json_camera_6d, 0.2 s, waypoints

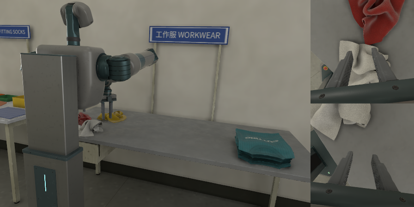R -348 98 1526, -4 97 22, 78 -10 62, 44. L -579 56 1646, -4 97 22, 72 -12 68, 45. Base. Camera 1375, 5 -97 -22
{"right": {"position": [-0.348, 0.098, 1.526], "rotation": [-0.629, -0.197, 0.752, 0.776, -0.103, 0.623], "gripper": 0.044}, "left": {"position": [-0.579, 0.056, 1.646], "rotation": [-0.692, -0.186, 0.698, 0.721, -0.124, 0.682], "gripper": 0.045}, "base": [0.000, 0.000, 0.000]}

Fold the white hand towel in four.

{"right": {"position": [-0.370, 0.105, 1.512], "rotation": [-0.766, -0.173, 0.619, 0.641, -0.139, 0.755], "gripper": 0.044}, "left": {"position": [-0.590, 0.063, 1.637], "rotation": [-0.660, -0.190, 0.727, 0.750, -0.115, 0.651], "gripper": 0.045}, "base": [0.000, 0.000, 0.001]}
